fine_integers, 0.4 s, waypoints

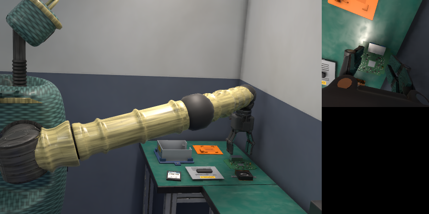R 903 168 855, 0 -2 -100, 100 -6 0, 69. Base. Camera 146 -1425 1430, 24 94 -23, 97 -23 6
90271,16829,85512,22830,21463,-213,6861,0,0,0

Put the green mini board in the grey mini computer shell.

90095,16952,82360,22737,21564,-214,6861,-6,1,1
